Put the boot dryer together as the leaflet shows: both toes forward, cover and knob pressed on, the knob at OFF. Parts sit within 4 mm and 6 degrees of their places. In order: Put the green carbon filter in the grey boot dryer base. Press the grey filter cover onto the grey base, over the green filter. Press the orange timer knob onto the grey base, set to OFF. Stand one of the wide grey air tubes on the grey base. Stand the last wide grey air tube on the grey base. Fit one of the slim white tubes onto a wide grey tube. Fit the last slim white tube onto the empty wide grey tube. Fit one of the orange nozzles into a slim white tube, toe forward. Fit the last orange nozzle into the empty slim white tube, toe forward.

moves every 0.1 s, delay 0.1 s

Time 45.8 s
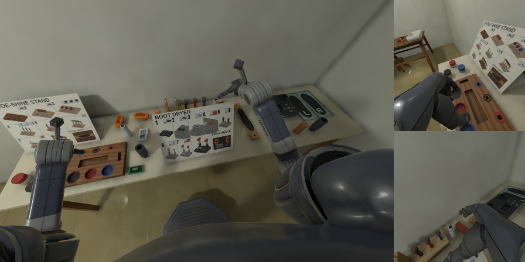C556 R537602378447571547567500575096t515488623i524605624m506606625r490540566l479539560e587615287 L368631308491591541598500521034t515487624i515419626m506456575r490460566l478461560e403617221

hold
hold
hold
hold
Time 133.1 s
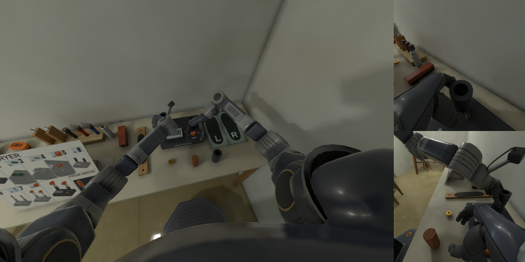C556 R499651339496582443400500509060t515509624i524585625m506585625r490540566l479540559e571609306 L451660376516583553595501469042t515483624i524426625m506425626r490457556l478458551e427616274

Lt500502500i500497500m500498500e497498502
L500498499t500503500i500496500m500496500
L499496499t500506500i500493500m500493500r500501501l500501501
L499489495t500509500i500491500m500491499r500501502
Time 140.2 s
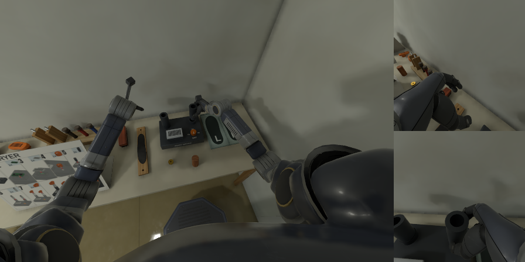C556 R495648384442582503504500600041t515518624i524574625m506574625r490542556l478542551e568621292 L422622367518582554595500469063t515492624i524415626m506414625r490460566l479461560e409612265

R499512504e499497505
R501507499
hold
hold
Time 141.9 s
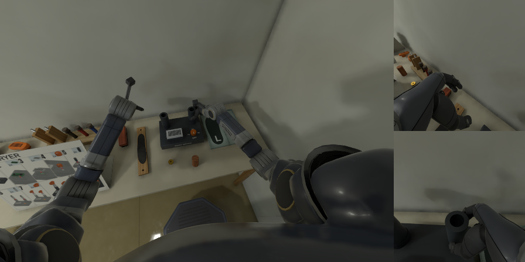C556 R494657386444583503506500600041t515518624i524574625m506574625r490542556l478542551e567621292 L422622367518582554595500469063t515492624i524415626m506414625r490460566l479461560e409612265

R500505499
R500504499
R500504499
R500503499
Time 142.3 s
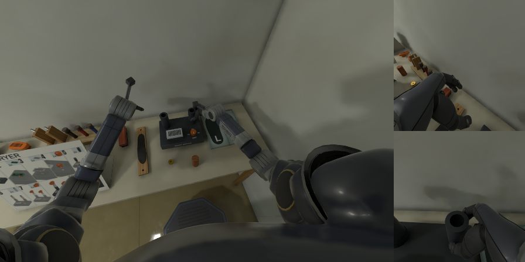C556 R494659386444583503506500600041t515518624i524574625m506574625r490542556l478542551e566621292 L422622367518582554595500469063t515492624i524415626m506414625r490460566l479461560e409612265

hold
hold
Rt502518497i499491499m500492498
R500500499t501507499i499496500m500497499
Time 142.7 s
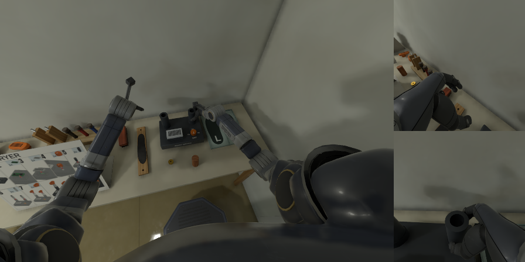C556 R494660386444583503506500600041t515518624i524574625m506574625r490542556l478542551e566621292 L422622367518582554595500469063t515492624i524415626m506414625r490460566l479461560e409612265

Rt500499500i500501500m500501500
R500499499t500498500i500502500m500502500
Rt500497500i500503500m500503500
R501497499t500497500i500504500m500504500
R504490498t500492500i500508500m500509500r500500503l500499502
R508481499t499494500r500499504l500498505
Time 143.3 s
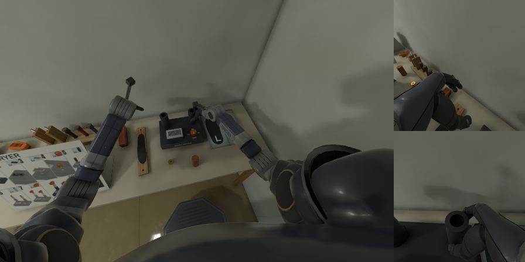C556 R495659386444583503506500600049t516514624i524579625m506579625r490542556l478542551e567621292 L422622367518582554595500469063t515492624i524415626m506414625r490460566l479461560e409612265

R515470500i500505500r501497504l500499504
R521461502r500499505e514493505
R525457503500501501500l501500502e516490507
R526459503r500500504e515490507
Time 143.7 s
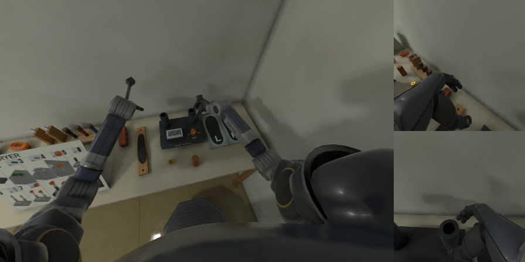C556 R502645386444583504506500600061t515509624i524585625m506585625r490540562l478540556e572619293 L422621367518582554595500469063t515492624i524415626m506414625r490460566l479461560e409612265

R522466503r500500502l500500502e512491507
R516475502r500500502l500500502e509492507
R509487501r500500502
hold
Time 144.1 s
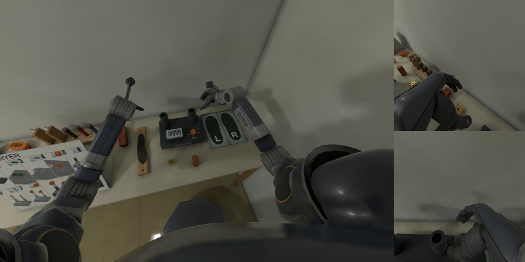C556 R510631388444582504507500600061t515508624i524585625m506585625r490540565l478540558e576616295 L422621367518582554595500469063t515492624i524415626m506414625r490460566l479461560e409612265

hold
Rl501499501
hold
B500504500
B500511500
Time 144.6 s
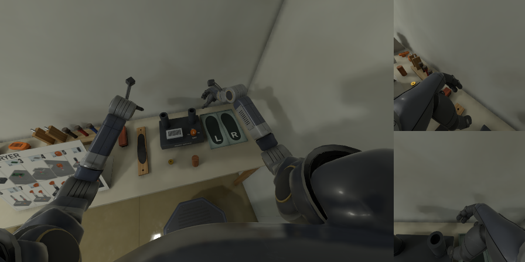C556 R510631388443582504507500600061t515508624i524585625m506585625r490540566l479539560e576616295 L422621367518582554595500469063t515492624i524415626m506414625r490460566l479461560e408612265

B500519500
R496498498500500500500 B500526500
B500533500
B500540500
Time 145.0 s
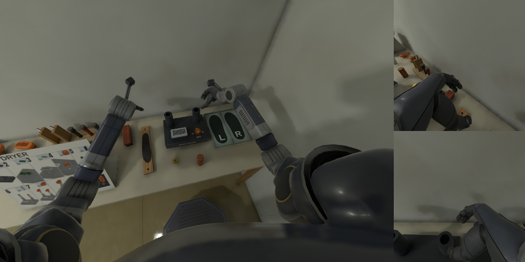C556 R510631388443582503507501600061t515508624i524585625m506585625r490540566l479539560e575616295 L422621367518582554595500469063t515492624i524415626m506414625r490460566l479461560e408612265

B500546500
B500552500
B500557500
B500561500
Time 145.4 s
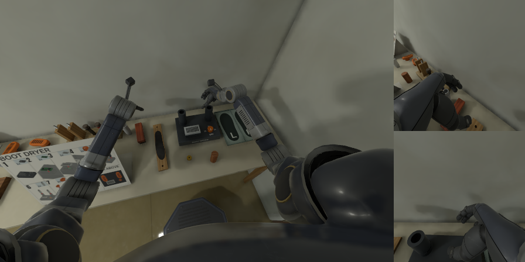C556 R510631388443582503507501600061t515508624i524585625m506585625r490540566l479539560e575616295 L422621367518582554595500469063t515492624i524415626m506414625r490460566l479461560e408612265

B500564500
B500566501
B500568501
B500570500
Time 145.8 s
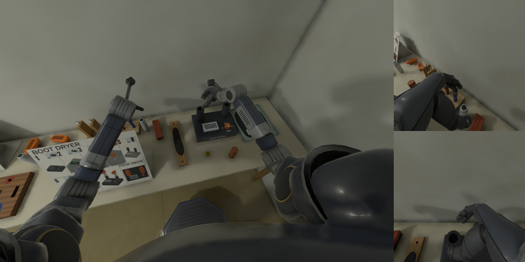C556 R511631388443582503507500600061t515508624i524585625m506585625r490540566l479539560e576616295 L422621367518582554595500469063t515492624i524415626m506414625r490460566l479461560e409612265

B500570500
B500569500
B500568500
B500566500
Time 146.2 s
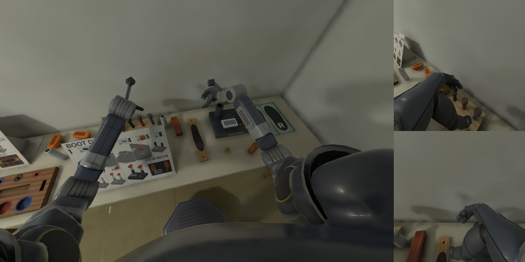C556 R511631388443582504507500600061t515508624i524585625m506585625r490540566l479539560e576616295 L422621367518582554595500469063t515492624i524415626m506414625r490460566l479461560e409612265

B500562500
B500558500
B500554500
R502500499 B500548500
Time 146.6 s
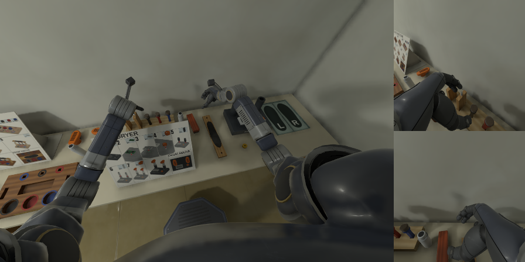C556 R511631388443582504507500600061t515508624i524585625m506585625r490540566l479539560e577616295 L422622367518582554595500469063t515492624i524415626m506414625r490460566l479461560e410612265

B500542500
B500536500
B500529500
B500522500
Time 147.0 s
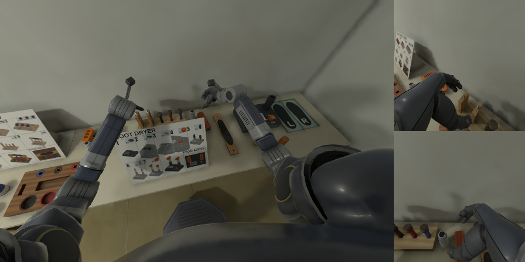C556 R511631388443582504507500600061t515508624i524585625m506585625r490540566l479539560e577616295 L423622367518582554595499469063t515492624i524415626m506414625r490460566l479461560e410612265

B500514500
B500507500
hold
hold
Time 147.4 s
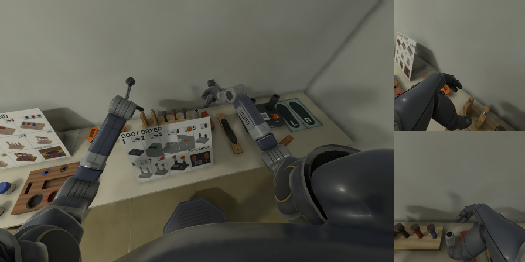C556 R511631388443582504507500600061t515508624i524585625m506585625r490540566l479539560e577616295 L423622367518582554595500469063t515492624i524415626m506414625r490460566l479461560e410612265

hold
hold
hold
R498509501t500502500i500499500m500499500
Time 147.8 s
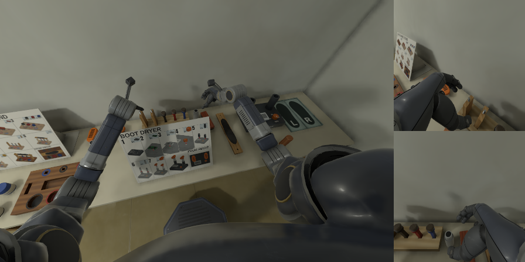C556 R511631388443582503507500600061t515508624i524585625m506585625r490540566l479539560e576616295 L422621367518582554595500469063t515492624i524415626m506414625r490460566l479461560e409612265

R498520505t501507500i500497500m500497500r500500499l500500499
R497530507500499500500t500502500i500499500m500498500r500500499l500501500
R497536509500498500500r499500500l500500501
R496538510501498500500r500500501l500500501
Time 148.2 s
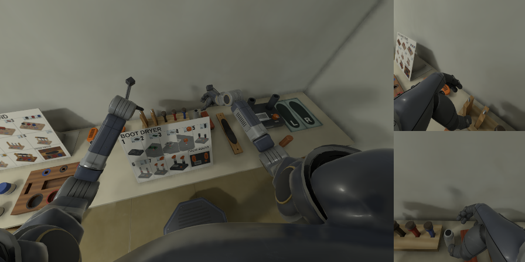C556 R509644391443582502505501600056t515512624i524583625m506583625r490540566l479539559e573617295 L422621367518582554595500469063t515492624i524415626m506414625r490460566l479461560e409612265

R497536509501498500500
R497529507
R498520505e497497506
R499510502
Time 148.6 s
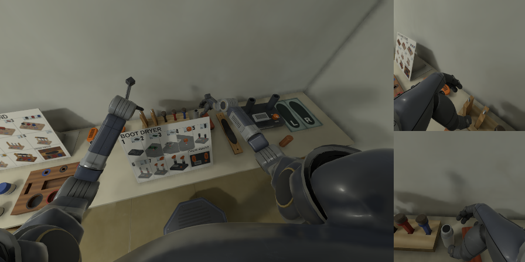C556 R508657395443582501503500600057t515511624i524583625m506583625r490540567l479539560e571617297 L422621367518582554595500469063t515492624i524415626m506414625r490460566l479461560e409612265

hold
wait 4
R500498499
hold
hold
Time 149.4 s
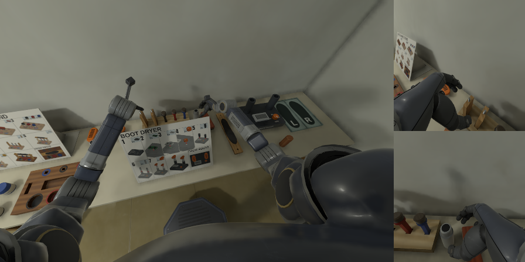C556 R508658395443582502503500600057t515511624i524583625m506583625r490540567l479539560e571617297 L422621367518582554595500469063t515492624i524415626m506414625r490460566l479461560e409612265

hold
R495508498t500502500i500499500r500500499
R490519498500499501500t501510500i500495500m500495500r500500498l500500499
R487526498t500503500i500497500m500497500r500500499
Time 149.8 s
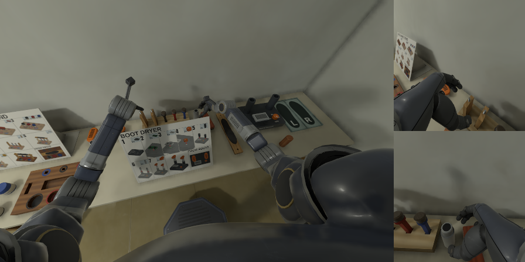C556 R505662395443582501502500600054t515513624i524582625m506583625r490540566l479539560e569617297 L422621367518582554595500469063t515492624i524415626m506414625r490460566l479461560e409612265

R487527499t500508499i500496499m500495499
R489523499t500498500i500499500m500499500r500500501
R493516499i500499500l501500501
R497507499
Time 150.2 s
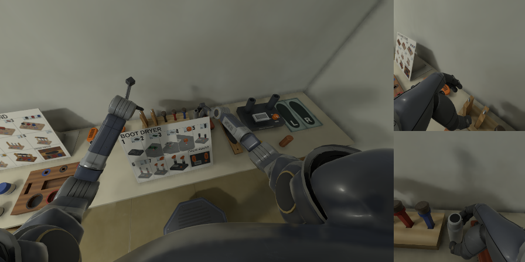C556 R501672395442582501502500600047t515516624i524579625m506579625r490540566l479539559e565617299 L422621367518582554595500469063t515492624i524415626m506414625r490460566l479461560e409612265

hold
hold
Rt500504500i500496500m500496500 Lt500499500
Rt500505500i500495500m500495500 Lt500494500i499503500m500503500l500499499
Ri500495500m500495500 Lt500498500i500502500m500502500l500499500
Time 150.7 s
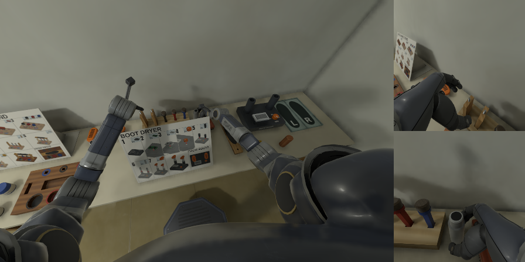C556 R501673395442582501502500600043t515517624i524576625m506576625r490540566l479539560e564617299 L422621367518582554595500469061t515491624i524415626m506415625r490460566l479461559e409612265

Rt500504500i500495500m500495500 Lt500492500i500504500m500504500l500500499
Rt500504500i500495500m500495500 Lt500501500i501500500m500501500l501500501
Ri500495500m500495500 Li500499500
Rt500504500i500495500m500495500 Li500499500m500499500
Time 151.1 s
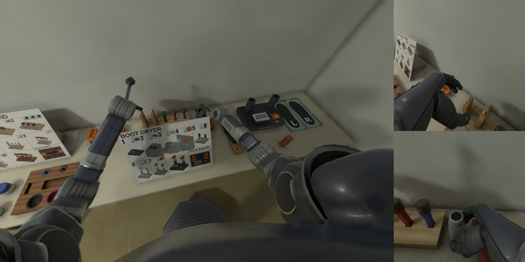C556 R501673395442582501502500600033t515522624i524570625m506570625r490540566l479539560e564617299 L422621367518582554595500469056t515488624i524417626m506417625r490460566l479461560e409612265

Rt499501500i500495500m500495500
Ri500499500m500499500
Rt501514497i499495499m500495498r500500498l500500499
Rt502527492i498490497m500490496r500500497l500500497
